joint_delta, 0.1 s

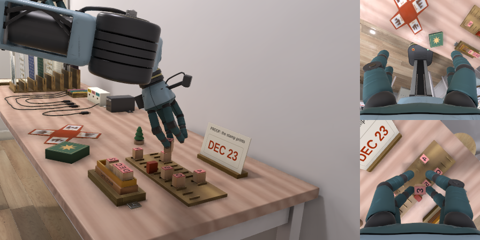R joints 68 68 -74 109 -124 97 19, 478 -399 108, 15 -42 -90, -94 -34 0, 20, tips 19 -18 131, 19 18 131, -19 19 132, -19 -19 131. L joints 118 14 -92 80 -64 100 -22, 451 11 328, 0 0 -100, 0 -100 0, 112, tips 19 66 131, 19 -66 131, -19 -66 131, -19 66 131. Torso joints 672. Camera -208 -823 348, 83 50 -24, 53 -85 6

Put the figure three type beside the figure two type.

R484591495622496383297501t500500500i500500500m500498499r500502500 L500500500500500500500500
